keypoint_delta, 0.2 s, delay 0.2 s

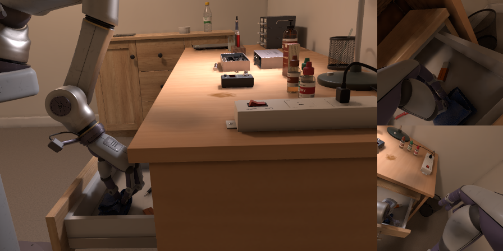R -363 -22 565, 0 100 1, 93 1 -36, 106, tips 16 -12 136, 28 115 137, 5 116 138, -18 116 134. L -180 401 680, -5 100 8, -97 -7 21, 1, tips 17 -44 136, 23 -62 138, 6 -62 137, -12 -58 134. Camera 942, -2 32 95, 100 5 0

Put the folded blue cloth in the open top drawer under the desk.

L499499498505500499496499501t501487495i499508497m500504498r500500500
